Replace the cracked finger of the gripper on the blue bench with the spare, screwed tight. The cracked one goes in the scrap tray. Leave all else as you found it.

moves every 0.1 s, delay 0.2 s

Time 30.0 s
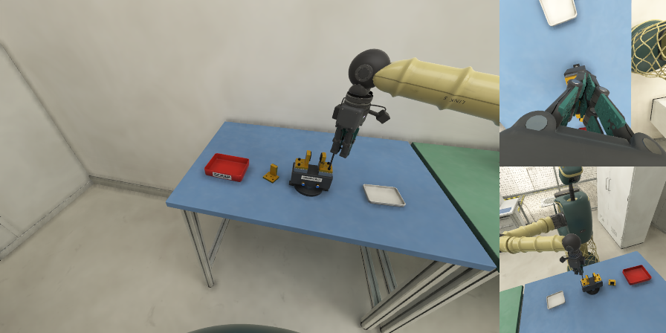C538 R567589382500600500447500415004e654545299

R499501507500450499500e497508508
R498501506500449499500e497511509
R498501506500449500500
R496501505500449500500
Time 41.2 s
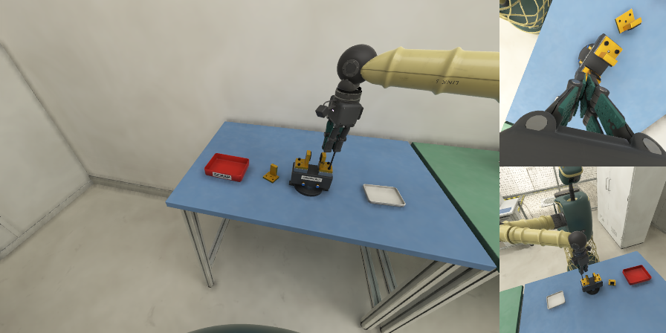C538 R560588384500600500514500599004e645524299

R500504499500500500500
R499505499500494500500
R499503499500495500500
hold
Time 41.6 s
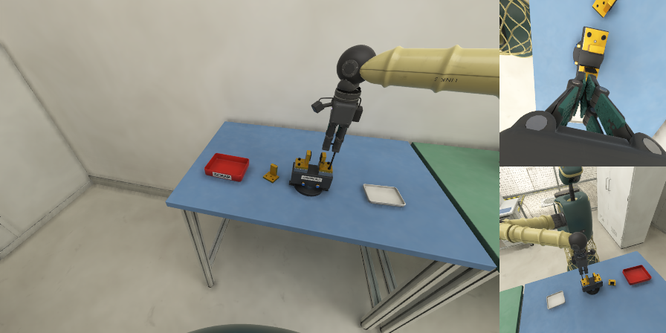C538 R560589385500600501532500595004e645523299

hold
R499501497500477500500
R499501494499455500500
R500501493499447500500e508516501
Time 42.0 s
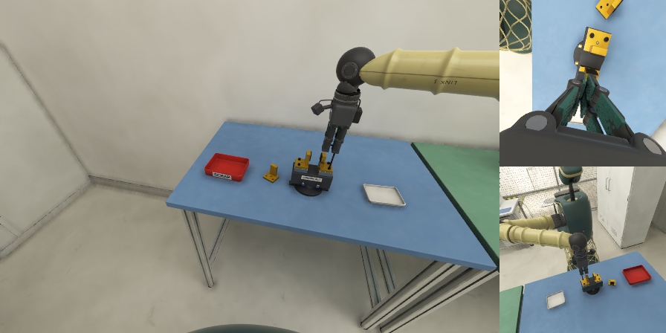C538 R560589384500600501526499597004e645524299

R502501493500447500500e509517500
R503501494500447500500e509516499
R504501495499447500500e508514499
R505501496499448500500e507513499
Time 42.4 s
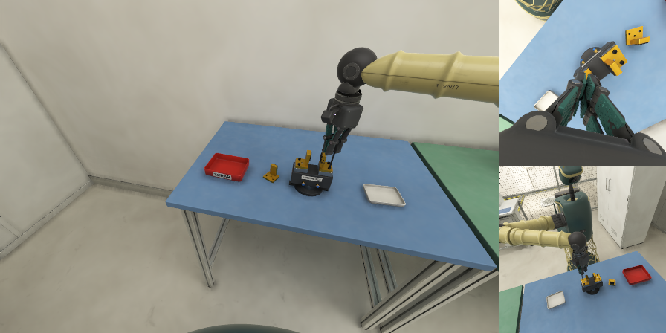C538 R561589381500600501450499586004e649530299

R505501497499449500500e507513499
R506501497500449500500e507514499
R506501499500449500500e506513499
R506501500499448500500e505512500
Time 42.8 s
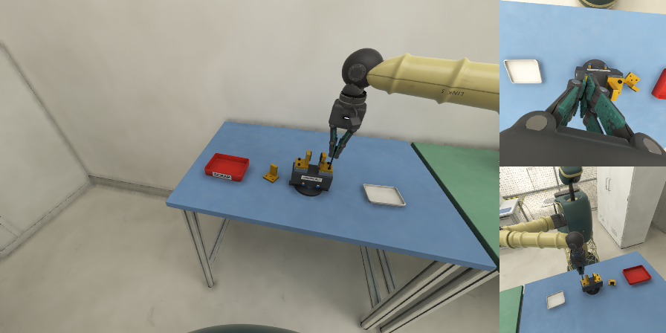C538 R563589380500600500404500527004e652536298

R506501502499448499500e504511501
R505501503500449499500e503511502
R505501504500449500500e503511502
R504501505500448500500e502510503
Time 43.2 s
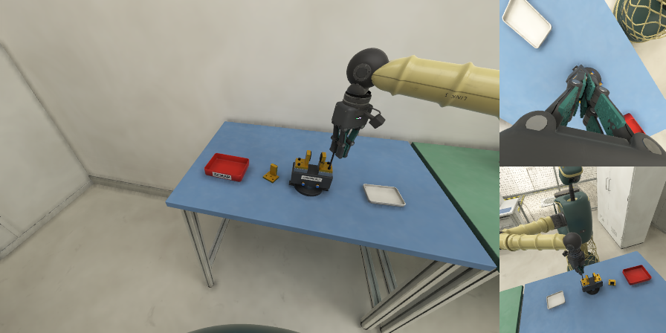C538 R566589380500600500412500453004e653540298

R503501505500448500500e500508504
R502501506500449499500e499510506
R500501506500449499500
R499501507500448500500
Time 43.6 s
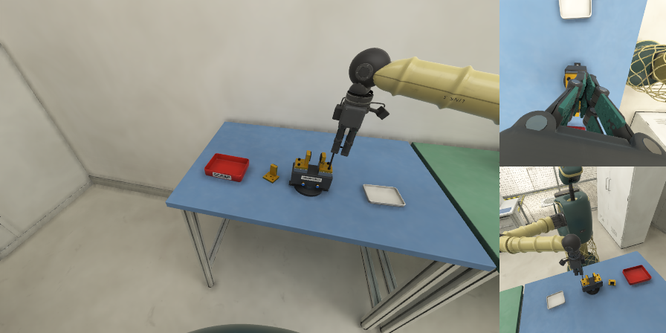C538 R567589382500600500469500405004e654545300

R498501506500449500500
R497501506500449500500
R495501505500448499500e497509508
R494501505500448499500e496511510
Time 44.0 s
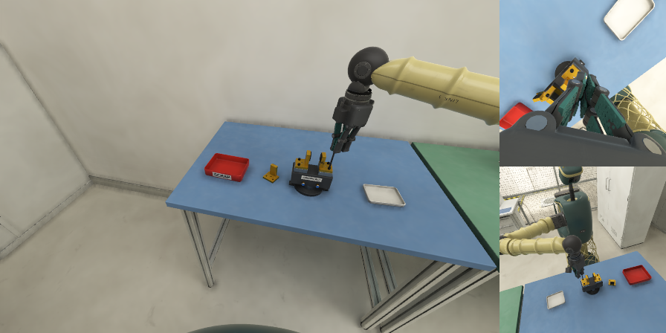C538 R567589385500600500544500410004e653547303

R494501504500448500500
R494501503499447500500
R493501501500446500500
R493501500500448500500
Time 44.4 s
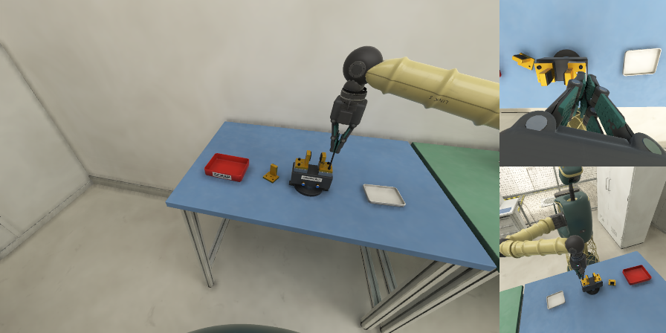C538 R565589387500600500594500467004e651550306

R495498499500465500500
R498494499500489500500e499502502
R501493500500517500500e501500499
R504496500500540500500
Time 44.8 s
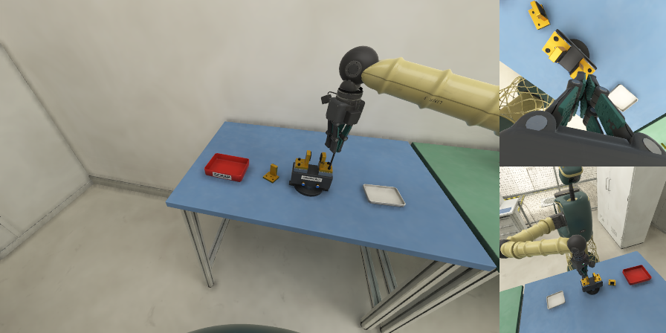C538 R563589387500600500596500526004e650551307

R506499499500550500500
R506500498500551500500
R506500497500551500500e503495494
R505499496500551500500e504496493
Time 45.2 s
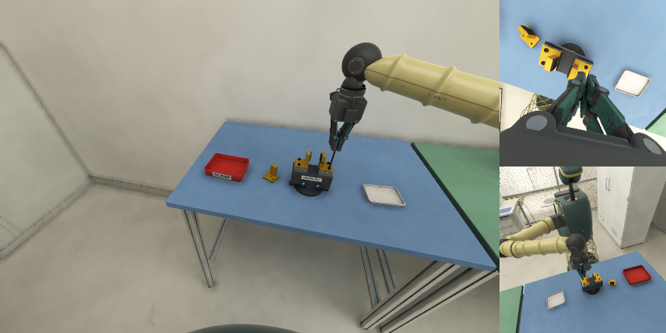C538 R565587387500600500595500469004e651548305

R504500495500551500500e504494492
R503499494500552500500e503493493
R501499494500552500500
R500500494500551500500
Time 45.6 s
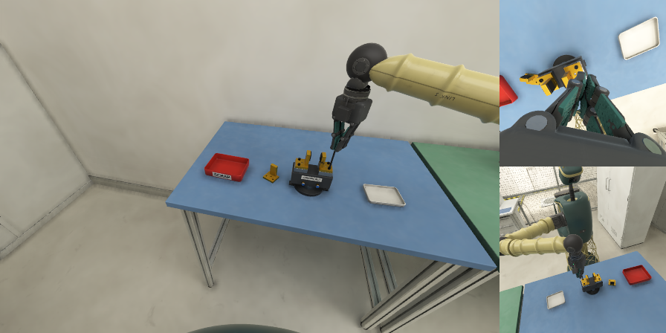C538 R567587385500600500547500412004e653546302

R499499493500551500500
R498499493500551501500e502494494
R497499494500551501500e501494495
R496501495500551500500e499492497
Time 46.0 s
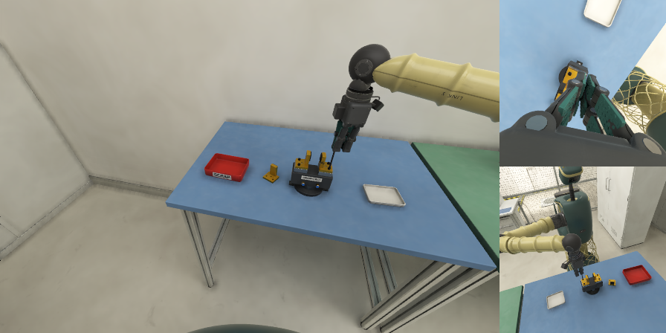C538 R567587382500600500472500404004e653542299

R495499496500551500500e498491498
R494499496500551500500e497489498
R493499497500551500500e496489499
R493499498500551500500e495489500
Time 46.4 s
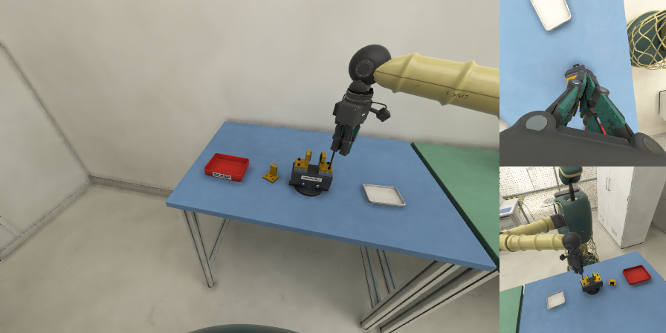C538 R566587380500600500413500451004e653538298

R493500500500552500500e495488500
R493500501500552500500e494488501
R493499502500551500500e494488501
R494499504501551500500e493487501
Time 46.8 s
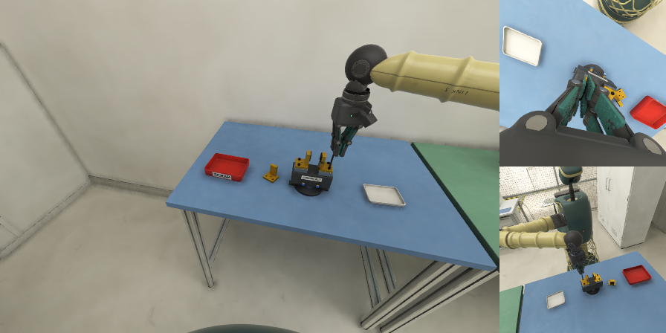C538 R563587380500600500403500526004e650533298

R495499505501551500500e493487501
R496500505500552500500e493488501
R497500505500553500500
R498500506500553500500
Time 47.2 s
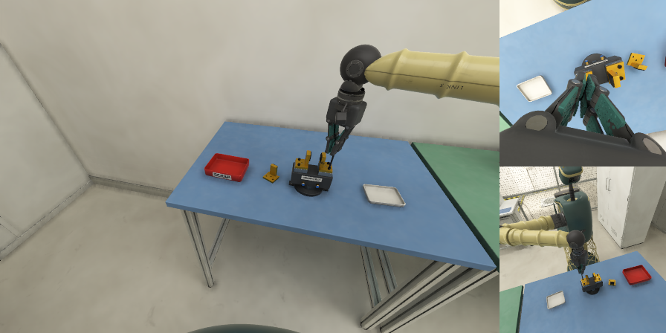C538 R561587382500600500448500586004e647528299

R499498507500553500500
R500499505500542500500e495491499
R500501502501522500500
R500504501501505500500
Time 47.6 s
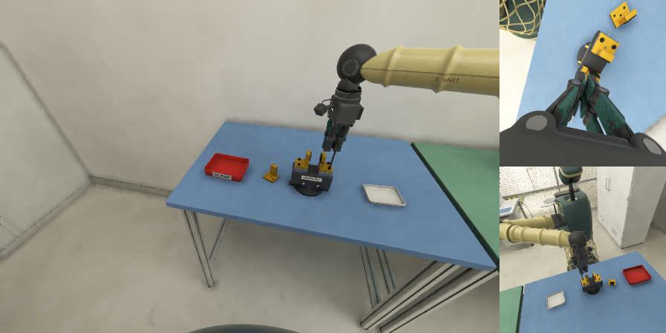C538 R560587384500600500524500597004e644522299

R499505499500496500500
R499504499500494500500
hold
hold
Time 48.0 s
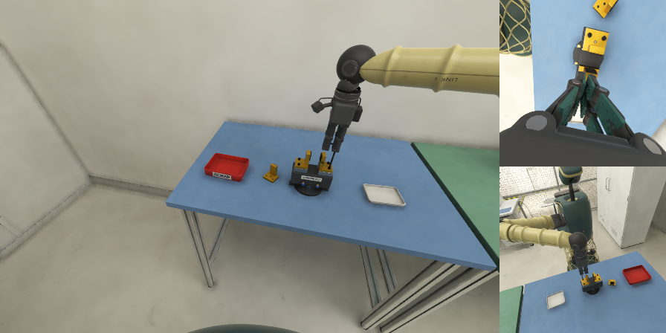C538 R560589385500600500531499595004e644522299

hold
hold
R499501497500478500500
R499501494500455500500
